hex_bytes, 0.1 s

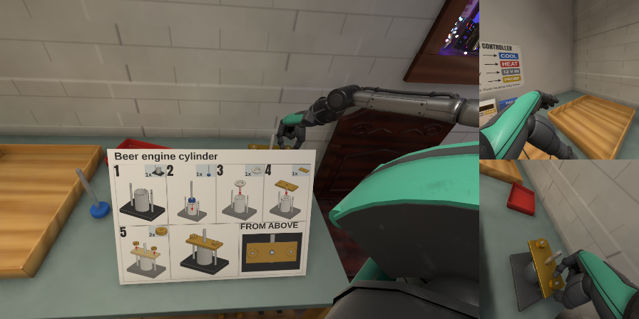R 173 412 544, 1 100 -1, -66 1 76, 8, tips 7 30 124, 23 62 125, 7 44 71, -10 41 63, -22 40 57. L -479 351 85, -9 67 73, 87 41 -27, 96, tips 15 12 123, 21 -106 124, 4 -106 125, -13 -107 122, -28 -104 102. Base. Head -41 37. Camera 555, 4 65 75, 100 -6 0

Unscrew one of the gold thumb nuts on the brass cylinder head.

800800800800800800FFF8008008007FF7F47FF800800800800800800800800800800800800800800800000800800800800800800800800800800800800800800800800800800800800
